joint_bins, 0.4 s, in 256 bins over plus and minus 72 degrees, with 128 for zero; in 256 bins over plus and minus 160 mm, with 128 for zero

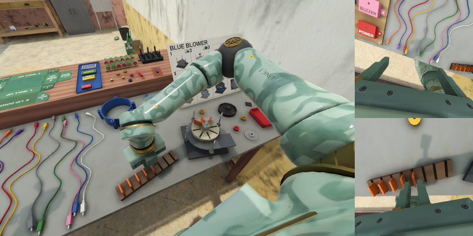R joints 101 23 -112 118 -122 84 66, 374 -68 65, 0 0 -100, 9 -100 0, 16. L joints 110 64 -80 105 154 -139 96, 448 347 292, 0 0 -100, 0 -100 0, 110. Torso joints 309. Base. Head -31 47. Camera 146 -41 524, 58 -35 -73, -51 -86 0

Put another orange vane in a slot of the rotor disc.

125 128 126 127 126 126 129 37 128 128 128 128 128 128 128 255 128 128 128 128 128 128
